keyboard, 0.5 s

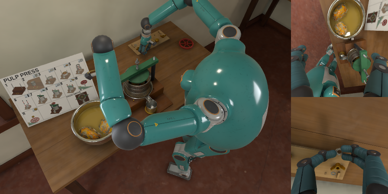R 21 1066 1101, 0 100 0, -61 0 -79, 9, tips 0 -15 129, 12 11 131, -12 12 131. L -132 726 531, -1 100 0, -38 0 93, 126, tips 0 88 137, 12 -87 139, -12 -87 139. Base. Camera 1104, 2 83 56, 100 -2 0

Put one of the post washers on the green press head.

R> a21 r93 s34 q11 x9
